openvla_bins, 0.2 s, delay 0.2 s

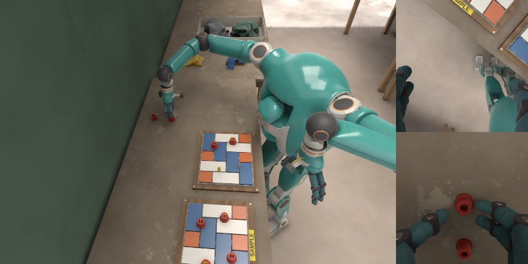R -142 -107 1415, 6 69 73, -11 73 -68, 36, tips 0 -27 146, 12 26 147, -12 26 146. L 315 148 822, 5 69 72, -46 -62 63, 126, tips 0 75 145, 12 -74 147, -12 -74 147. Base. Camera 995, -5 -69 -72

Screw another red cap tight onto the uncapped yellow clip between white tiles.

128 128 128 128 128 128 73 128 128 128 128 128 128 128 128 128 128 128 128 128 128 128 255 128 128 128 128 128 128 128 128 128 128 128 128
